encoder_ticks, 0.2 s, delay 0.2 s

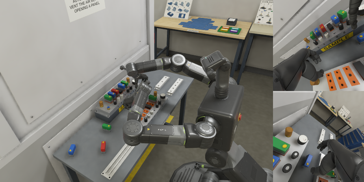R joints 114 0 -112 47 91 -113 133, 605 -117 124, 0 0 -100, -9 -100 0, 71, tips 15 4 124, 24 89 125, 6 90 126, -10 40 66, -21 39 60. L joints 101 34 -84 107 59 -90 80, 539 103 100, 0 -2 -100, -99 -15 0, 28, tips 16 -26 123, 23 -69 124, 6 -69 124, -10 -40 65, -21 -39 59. Torso joints 214. Base. Camera -56 893 970, 46 -66 -60, -84 -53 -6
3345,2048,776,2578,3082,760,3560,71,15,4,124,24,89,125,6,90,126,-10,40,66,-21,39,60,3192,2430,1094,3264,2718,1022,2962,28,16,-26,123,23,-69,124,6,-69,124,-10,-40,65,-21,-39,59,214,0,0,2048

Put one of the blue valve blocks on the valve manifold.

3302,2058,773,2606,3063,794,3596,71,15,4,124,24,89,125,6,89,126,-10,40,66,-21,39,60,3195,2554,1097,3205,2728,1080,2847,38,15,-20,125,24,-73,125,6,-74,125,-10,-40,67,-21,-38,60,212,0,0,2048
